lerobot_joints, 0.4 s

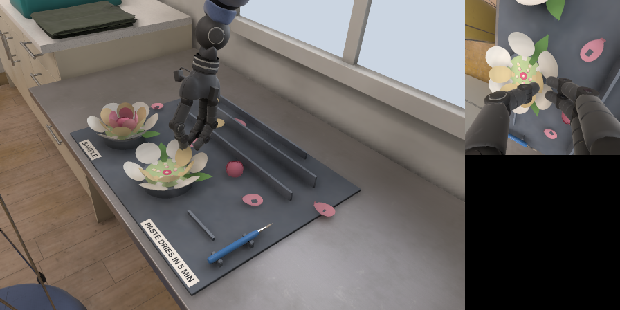R joints 66 63 -99 111 -74 -6 146, 482 -408 97, -29 7 -96, 94 -17 -30, 11, tips 0 -17 177, 15 16 178, -15 17 179. Torso joints 922. Base. Camera -132 -900 634, 69 41 -60, 53 -85 3
{"j1.pos": 66.0, "j2.pos": 63.3, "j3.pos": -99.0, "j4.pos": 110.5, "j5.pos": -73.6, "j6.pos": -5.9, "j7.pos": 145.7, "grip.pos": 7, "thumb_x.pos": 0.0, "thumb_y.pos": -17.3, "thumb_z.pos": 177.1, "index_x.pos": 15.2, "index_y.pos": 16.0, "index_z.pos": 178.4, "middle_x.pos": -15.2, "middle_y.pos": 16.6, "middle_z.pos": 178.6, "t1.pos": 921.7, "forward.pos": 0.0, "left.pos": 0.0, "turn_left.pos": 0.0}

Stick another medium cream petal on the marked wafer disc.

{"j1.pos": 70.3, "j2.pos": 60.6, "j3.pos": -99.3, "j4.pos": 109.7, "j5.pos": -75.3, "j6.pos": -4.9, "j7.pos": 137.7, "grip.pos": 11, "thumb_x.pos": 0.0, "thumb_y.pos": -20.6, "thumb_z.pos": 177.1, "index_x.pos": 15.2, "index_y.pos": 19.2, "index_z.pos": 178.4, "middle_x.pos": -15.2, "middle_y.pos": 18.6, "middle_z.pos": 178.6, "t1.pos": 920.3, "forward.pos": 0.0, "left.pos": 0.0, "turn_left.pos": 0.0}
